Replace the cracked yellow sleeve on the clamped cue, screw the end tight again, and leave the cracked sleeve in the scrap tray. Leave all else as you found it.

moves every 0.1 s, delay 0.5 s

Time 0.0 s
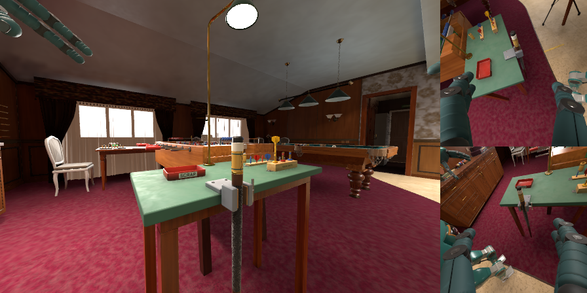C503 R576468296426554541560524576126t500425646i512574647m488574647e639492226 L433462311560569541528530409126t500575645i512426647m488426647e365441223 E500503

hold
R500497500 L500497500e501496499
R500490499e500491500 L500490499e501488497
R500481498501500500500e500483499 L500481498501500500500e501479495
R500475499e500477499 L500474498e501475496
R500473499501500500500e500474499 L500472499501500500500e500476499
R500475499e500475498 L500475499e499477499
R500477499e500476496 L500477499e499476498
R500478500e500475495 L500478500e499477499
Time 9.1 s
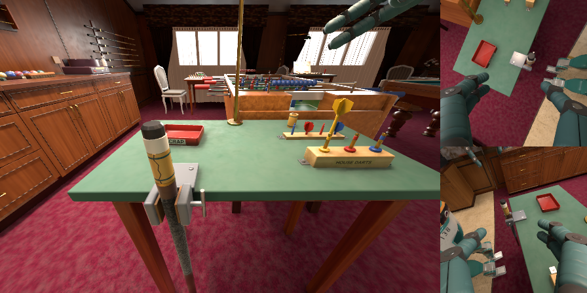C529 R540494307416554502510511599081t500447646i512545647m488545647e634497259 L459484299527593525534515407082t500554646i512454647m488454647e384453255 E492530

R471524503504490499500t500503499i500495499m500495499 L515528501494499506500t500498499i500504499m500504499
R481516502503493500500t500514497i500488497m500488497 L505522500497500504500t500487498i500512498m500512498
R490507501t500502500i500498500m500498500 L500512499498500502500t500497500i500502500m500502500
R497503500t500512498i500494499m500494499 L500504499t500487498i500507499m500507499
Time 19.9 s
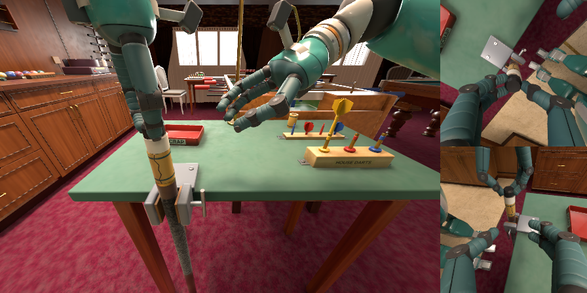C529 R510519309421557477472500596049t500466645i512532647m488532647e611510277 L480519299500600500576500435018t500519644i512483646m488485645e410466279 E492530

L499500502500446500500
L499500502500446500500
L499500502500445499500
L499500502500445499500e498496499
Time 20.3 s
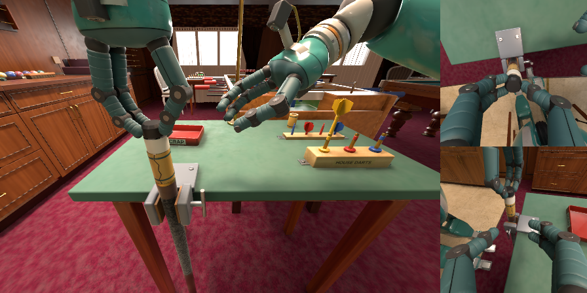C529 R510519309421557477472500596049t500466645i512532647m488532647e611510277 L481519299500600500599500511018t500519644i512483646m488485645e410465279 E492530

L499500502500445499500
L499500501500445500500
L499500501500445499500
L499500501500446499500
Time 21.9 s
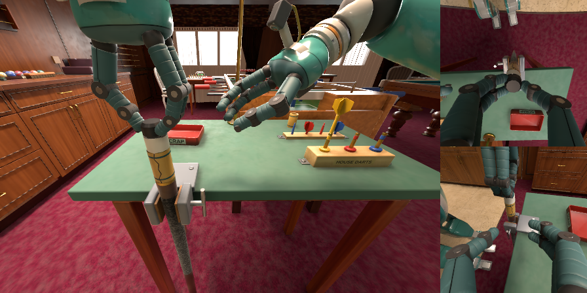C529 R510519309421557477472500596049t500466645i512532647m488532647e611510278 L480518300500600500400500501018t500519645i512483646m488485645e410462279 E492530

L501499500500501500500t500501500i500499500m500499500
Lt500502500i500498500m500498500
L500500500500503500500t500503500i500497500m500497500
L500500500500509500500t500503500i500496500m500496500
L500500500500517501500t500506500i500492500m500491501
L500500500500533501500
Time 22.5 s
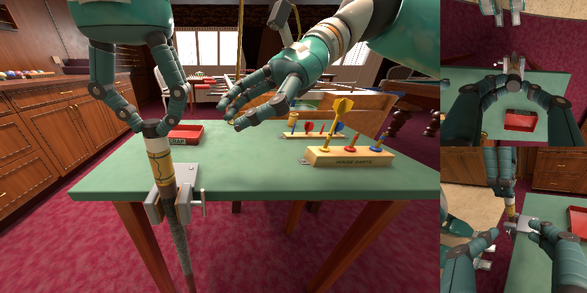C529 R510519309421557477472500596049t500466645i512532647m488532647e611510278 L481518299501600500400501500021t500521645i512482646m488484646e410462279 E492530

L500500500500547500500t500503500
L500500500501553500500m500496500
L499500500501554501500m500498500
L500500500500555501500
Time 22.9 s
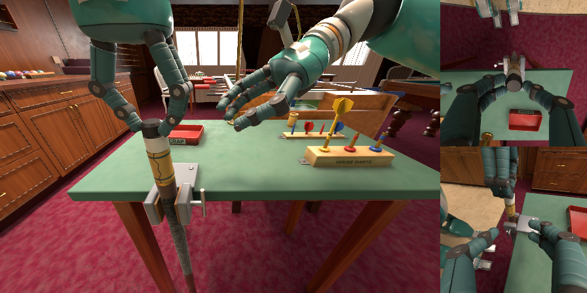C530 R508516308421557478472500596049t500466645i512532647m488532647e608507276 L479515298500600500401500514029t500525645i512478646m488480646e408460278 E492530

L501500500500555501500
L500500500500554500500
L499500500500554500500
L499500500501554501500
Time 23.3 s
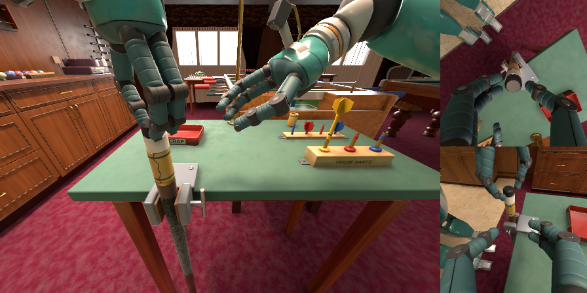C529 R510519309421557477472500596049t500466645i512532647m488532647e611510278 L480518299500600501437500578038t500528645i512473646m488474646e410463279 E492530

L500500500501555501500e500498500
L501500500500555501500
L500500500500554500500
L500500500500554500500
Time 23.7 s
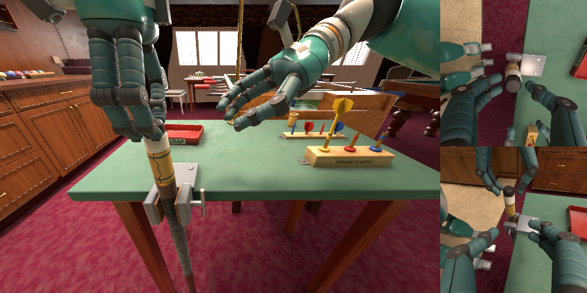C530 R508516308421557478472500596049t500466645i512532647m488532647e608507276 L478515298501600500515500599038t500528645i512473646m488473646e408462278 E492530

L500500500501555501500
L500500500501555501500
L500500500500554500500
L500500500500554500500
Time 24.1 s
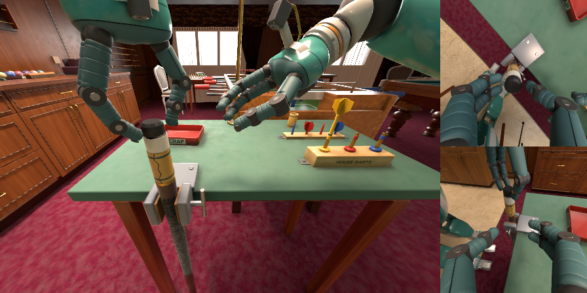C530 R508516308421557478472500596049t500466645i512532647m488532647e608507276 L479515298500600500583500556038t500528645i512473646m488473646e408462278 E492530

L500500500500555501500
L500500500501555501500
L500500500501554500500
L500500500500554500500
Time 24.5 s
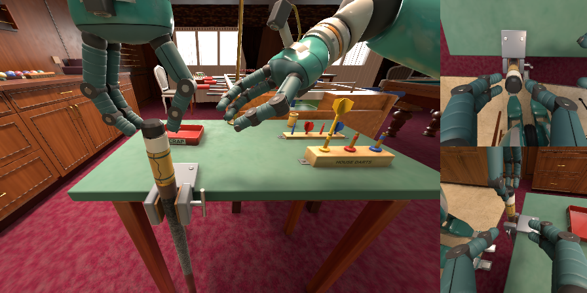C529 R510519309421557477472500596049t500466645i512532647m488532647e611510278 L481518299500600500595500468038t500528645i512473646m488473646e410465279 E492530

L500500500500554501500e500497500
L500500500500555501500
L500500500500555501500
L500500500500554500500
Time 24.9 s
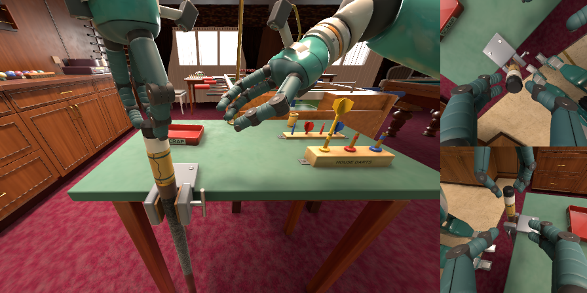C529 R510519309421557477472500596049t500466645i512532647m488532647e611510278 L480518299500600501540500408038t500528645i512473646m488473646e410466279 E492530

L500500500501554500500
L500500500501555500500
L500500500500551501500
L500500500500531501500
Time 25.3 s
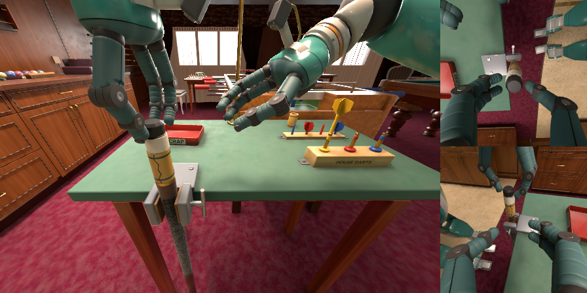C529 R510519309421557477472500596049t500466645i512532647m488532647e611510277 L480518299500600500469500405038t500528645i512473646m488473646e410466279 E492530

L500500500500511500500
L500500500500502500500
hold
Lt500496500i500504500m500504500
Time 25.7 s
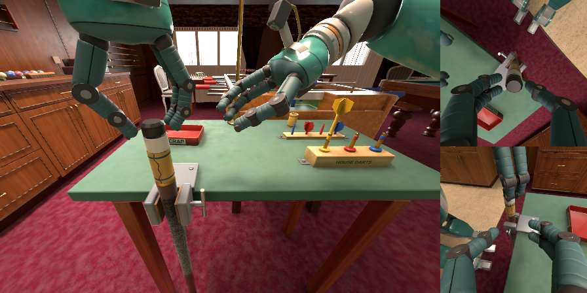C529 R510519309421557477472500596049t500466645i512532647m488532647e611510277 L480518299500600500408500461038t500528645i512473646m488473646e410466279 E492530

L500500500500499500500t500489500i500511500m500511500
Lt500489500i500511500m500511500
L500500500500499500500i500508500m500507500
L500500500500497500500t500494497i500503498m500503498
L501500500500488500500t500482491i500512494m500511494
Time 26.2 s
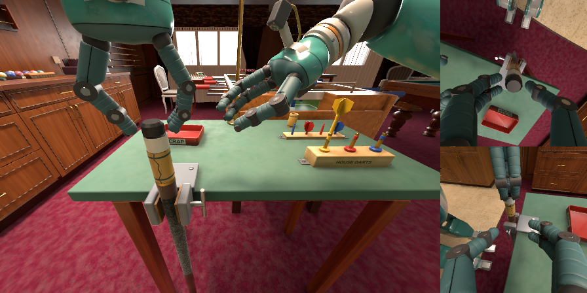C529 R510519309421557477472500596049t500466645i512532647m488532647e611510278 L480518299500600500406500465037t500527645i512473646m488474646e410466279 E492530

L501500500500477500500t500471484i500521490m500520490
L501500500500463499500t500470483i500522490m500520491
L501499500500451499500t500469483i500524490m500521491
L502499501500447499500
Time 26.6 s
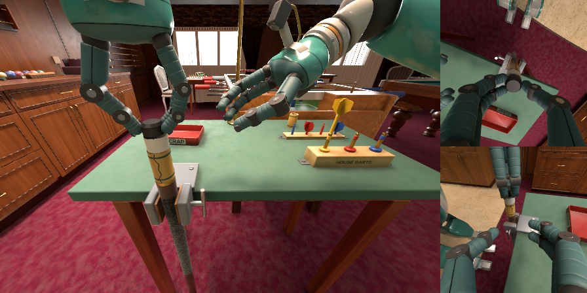C529 R510519309421557477472500596049t500466645i512532647m488532647e611510278 L480518299500600500407500462022t500521646i512482647m488482646e410466279 E492530

L502499501500446499500e501496500
L502499501500445499500
L502499502500445499500
L501499502500446499500
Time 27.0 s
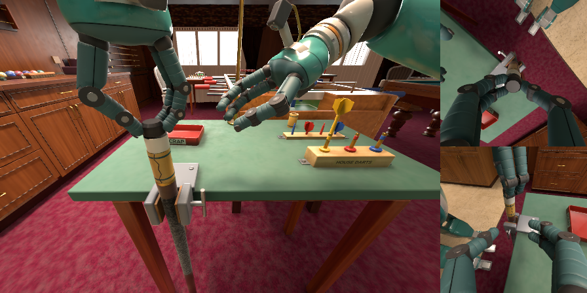C529 R510519309421557477472500596049t500466645i512532647m488532647e611510277 L480518299500600500439500421018t500518644i512483645m488485644e410466279 E492530

L501499502500446499500
L501499502500445499500
L501499503500445499500
L500499503500445499500e500496500
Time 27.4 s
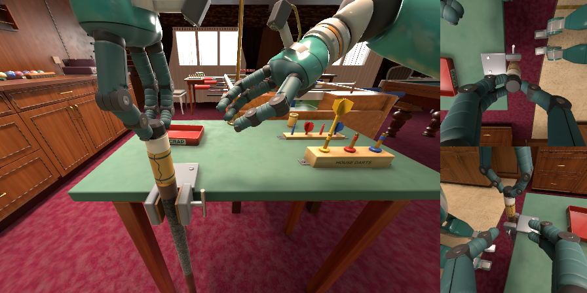C529 R510519309421557477472500596049t500466645i512532647m488532647e611510277 L480518299500600500515500401018t500519644i512483645m488485644e410466279 E492530

L500499503500445499500
L500499503500445499500
L499499503500445499500
L499500502500445499500
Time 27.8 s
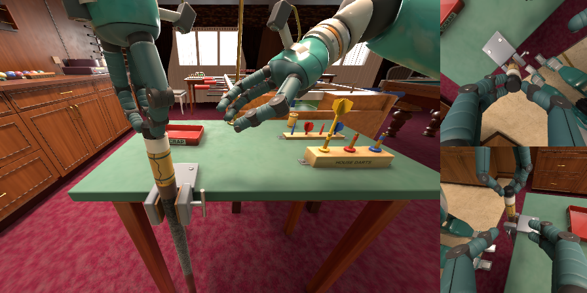C530 R508516308421557478472500596049t500466645i512532647m488532647e608508276 L478516297500600500582500443018t500519644i512483645m488485644e408463278 E492530

L499500502500446500500
L499500502500446500500
L499500502500445499500e498496499
L498500501500445499500
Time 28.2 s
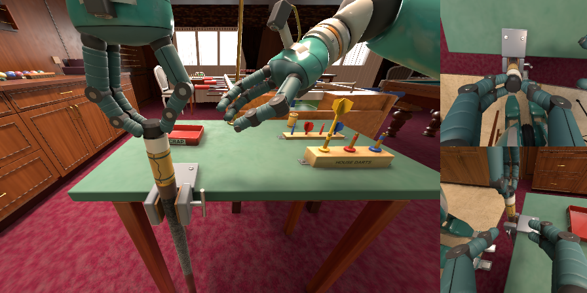C530 R508516308421557478472500596049t500466645i512532647m488532647e608508276 L479515298500600500598500521018t500519644i512483645m488485644e408462278 E492530

L498500501500445499500
L498500501500445499500
L499500500500445499500
L499500500500446499500
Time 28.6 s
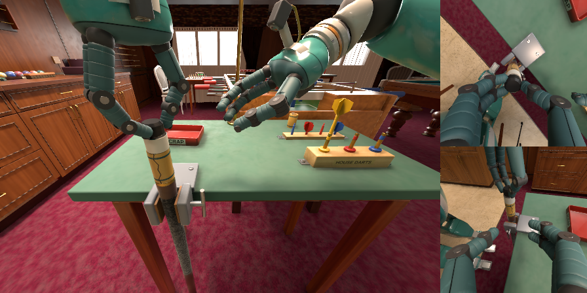C530 R508516308421557478472500596049t500466645i512532647m488532647e608508276 L479515298500600500552500585018t500518644i512483645m488485645e408461278 E492530

L499500500500446500500
L499500500500446500500
L500500499500446499500e499496499
L500500499500446499500
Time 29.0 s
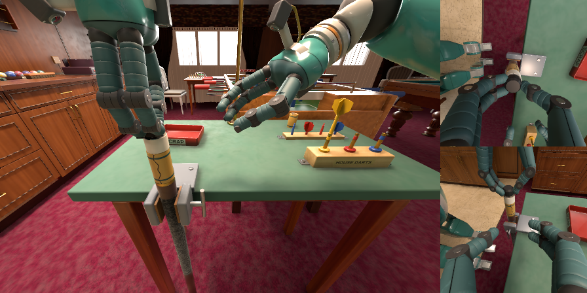C530 R508516308421557478472500596049t500466645i512532647m488532647e608508276 L479515298500600500473500596018t500518644i512483645m488485644e408461278 E492530

L500500499500450500500
L501500500500469500500
L501500500500489500500
hold
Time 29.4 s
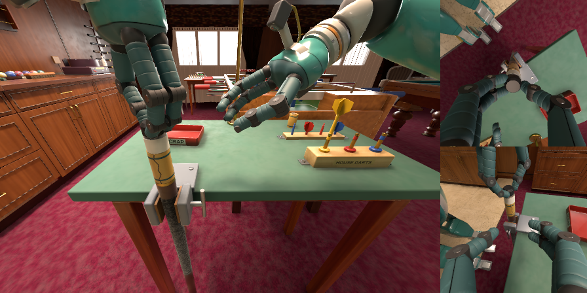C530 R508516308421557478472500596049t500466645i512532647m488532647e608507276 L478515298500600500411500546018t500518644i512483645m488485645e408460278 E492530

hold
Lt500476489i500519492m500515495
L501499500500501500500t500492497i500507498m500505499
L501499500500502500500t500501500i500499500m500499500
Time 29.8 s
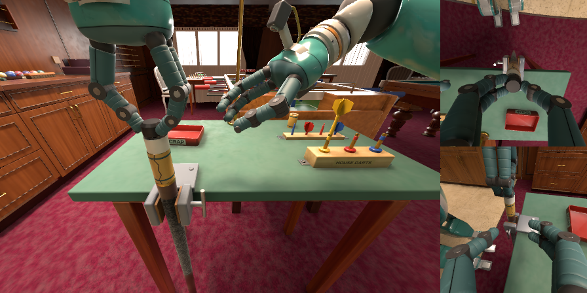C529 R510519309421557477472500596049t500466645i512532647m488532647e611510277 L480518299500600500400500499018t500518644i512483645m488485645e410463279 E492530

L501499500500503500500t500502500i500498500m500498500
L500499500500509500500t500502500i500497500m500497500
L500500500500518500500t500503500i500496500m500496500
L500500500501533500500t500506500i500494500m500492500
L500500500501547501500i500494501m500493501
L500500500500553501500m500494501
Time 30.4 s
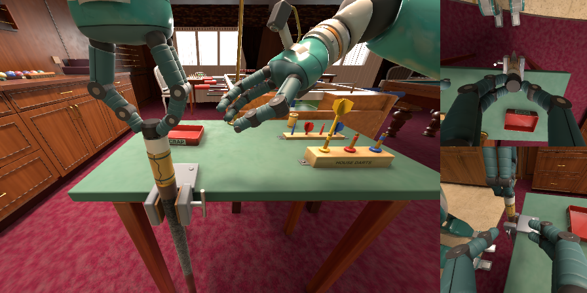C529 R510519309421557477472500596049t500466645i512532647m488532647e611510277 L480518299500600500400500501021t500521645i512482646m488484645e410463279 E492530

L500500500500554501500t500501501i500497501
L500500500501554500500m500498501
L500500500500555500500
L500500500500555501500
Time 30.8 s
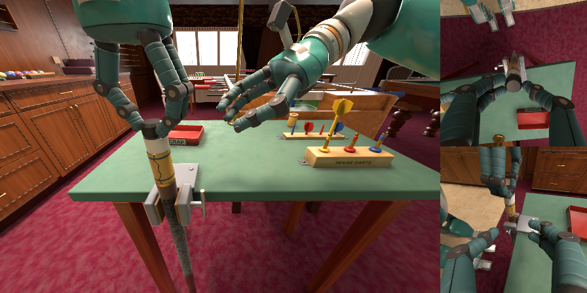C529 R510519309421557477472500596049t500466645i512532647m488532647e610510277 L480518299501600501407500538031t500525645i512477646m488478645e410463279 E492530

L500500500501554501500
L500500500501554501500
L500500500500554501500
L500500500500555501500
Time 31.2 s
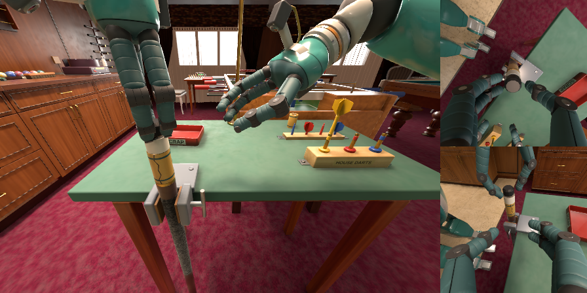C530 R508516308421557478472500596049t500466645i512532647m488532647e608508276 L478515298501600500475500597037t500528646i512474647m488474647e408461278 E492530

L500500500500555500500e499498500
L500500500500554500500t500501500
L500500500501554500500
L500500500501555501500
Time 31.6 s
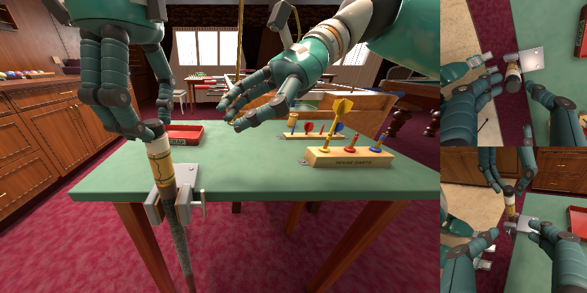C530 R508516308421557478472500596049t500466645i512532647m488532647e608508276 L478515298500600501545499589037t500528646i512473647m488473647e408462278 E492530

L500500500500555501500
L500500500500554501500
L500500500500554500500
L500500500500554500500
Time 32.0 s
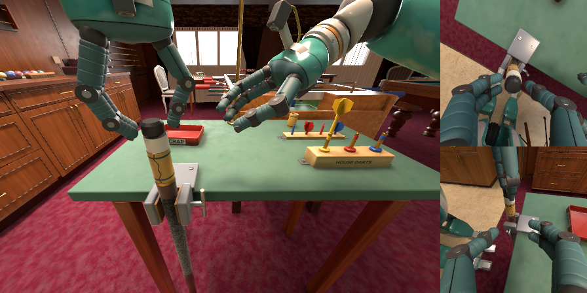C529 R510519309421557477472500596049t500466645i512532647m488532647e611510277 L480518299500600500596500528037t500528646i512473647m488473647e410465279 E492530

L500500500501554500500
L500500500501555501500
L500500500500555501500
L500500500500554501500
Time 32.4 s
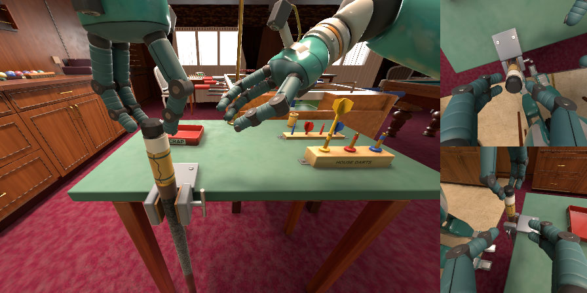C529 R510519309421557477472500596049t500466645i512532647m488532647e611510278 L480518299500600500586500449038t500528646i512473647m488473647e410465279 E492530

L500500500500554500500
L500500500500555500500
L500500500501555501500
L500500500501554501500e500497500
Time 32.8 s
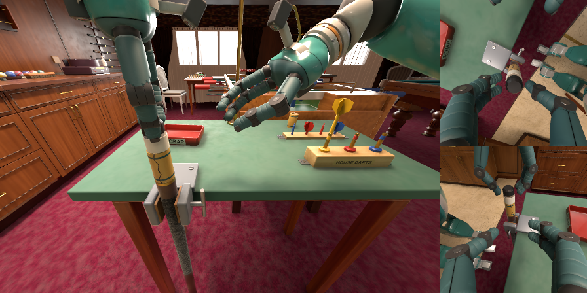C529 R510519309421557477472500596049t500466645i512532647m488532647e611510277 L480518299500600500510500401038t500528646i512473647m488473647e410466279 E492530

L500500500500551501500
L500500500500532500500
hold
hold
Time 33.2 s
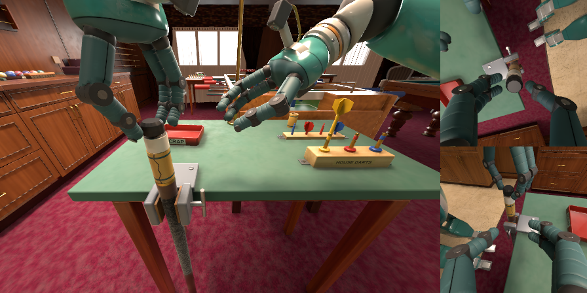C529 R510519309421557477472500596049t500466645i512532647m488532647e611510277 L480518299500600501434501425038t500528646i512473647m488473647e410467279 E492530

hold
Lt500491500i500509500m500509500
L500500500500499500500t500487500i500512500m500512500
Lt500487500i500513500m500513500
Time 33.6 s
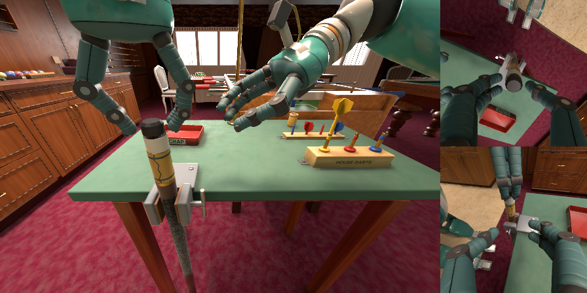C530 R508516308421557478472500596049t500466645i512532647m488532647e608508276 L478515298500600500406501465038t500528646i512473647m488473647e408463278 E492530

L500500500500497500500t500496498i500503499m500503499
L501500500500488500500t500486493i500509496m500508496
L501501500500477500500t500475486i500518491m500516491
L501500500500463500500t500469483i500522489m500521490
L501499501500451499500
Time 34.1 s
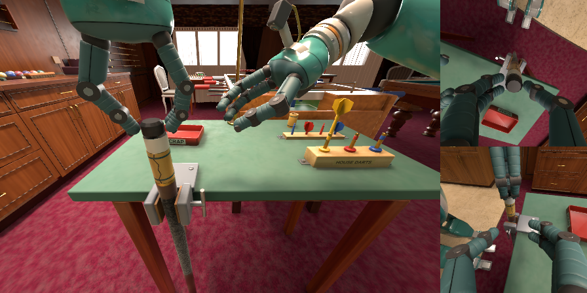C529 R510519309421557477472500596049t500466645i512532647m488532647e610510277 L480518299500600500407501464023t500521646i512481647m488481647e410466279 E492530

L501499501500447499500t500468482i500524489m500522490
L501499501500446499500
L501499501500445499500t500468483
L501499502500445499500e500496500
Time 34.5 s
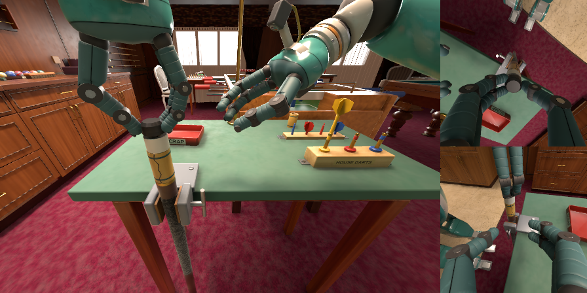C529 R510519309421557477472500596049t500466645i512532647m488532647e611510277 L480518299500600500419500442019t500519645i512483646m488484645e410466279 E492530

L501499502500446499500
L501499502500446499500
L501499502500445499500
L500499502500445499500
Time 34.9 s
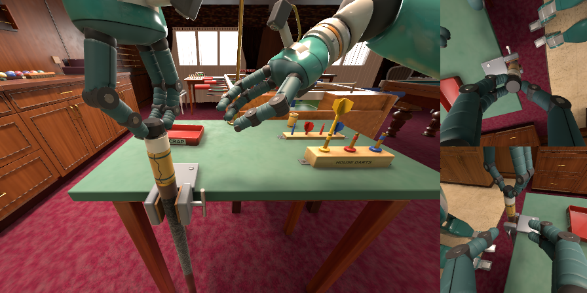C529 R510519309421557477472500596049t500466645i512532647m488532647e611510278 L480518299500600500495500400018t500519644i512484646m488485645e410466279 E492530

L500499502500445499500
L500499502500445499500
L500499502500446499500
L500499502500446499500e500495500
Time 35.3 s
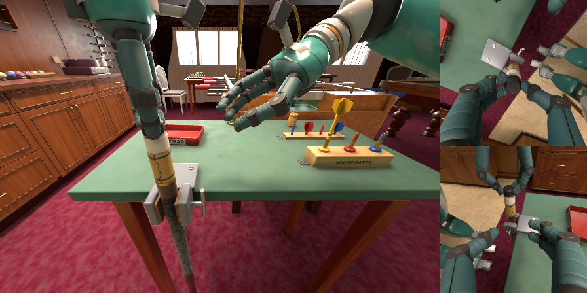C529 R510519309421557477472500596049t500466645i512532647m488532647e611510278 L480518299500600500569500428018t500519645i512484646m488485645e410466279 E492530

L499499502500445500500
L499499502500445499500
L499499502500445499500
L499499501500445499500
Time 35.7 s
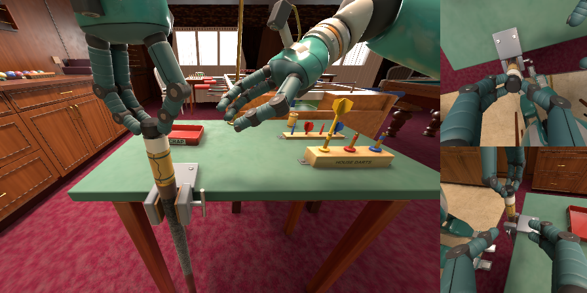C530 R508516308421557478472500596049t500466645i512532647m488532647e608508276 L479515298500600500600500490018t500519645i512483646m488485645e408463278 E492530

L499499501500446499500
L499499501500446499500
L499500501500446499500
L499500500500446500500
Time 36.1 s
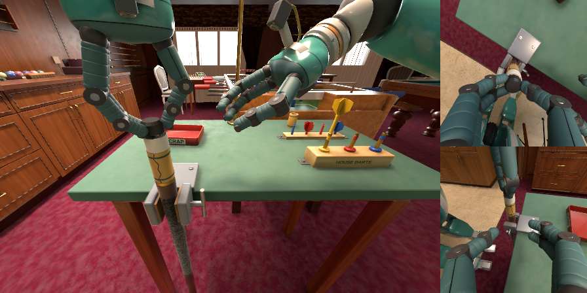C530 R508516308421557478472500596049t500466645i512532647m488532647e608507276 L479515298500600500575500566018t500519645i512483646m488485645e408461278 E492530

L499500500500446500500e500495499
L500500500500446499500
L500500500500446499500
L500500500500446499500
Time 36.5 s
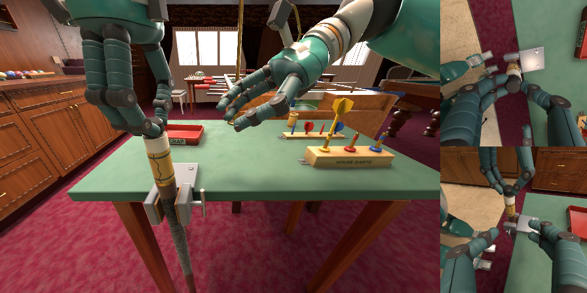C530 R508516308421557478472500596049t500466645i512532647m488532647e608507276 L479515298500600500503500600018t500519645i512483646m488485645e408461278 E492530

L500500500500446499500
L500500500500450499500
L501500500500469500500
L501500500500489500500
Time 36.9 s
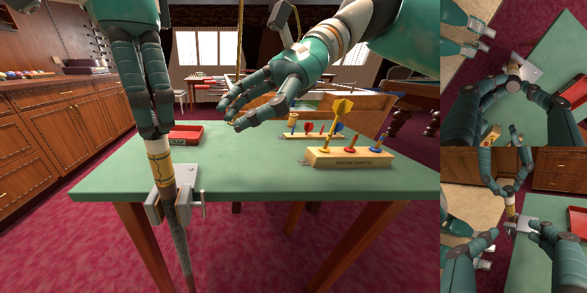C530 R508516308421557478472500596049t500466645i512532647m488532647e608508275 L478515298500600500423500563018t500519645i512483646m488485645e408461278 E492530

L501500500500498500500
hold
Lt500475488i500519492m500517493
L501499500t500491497i500507498m500506498
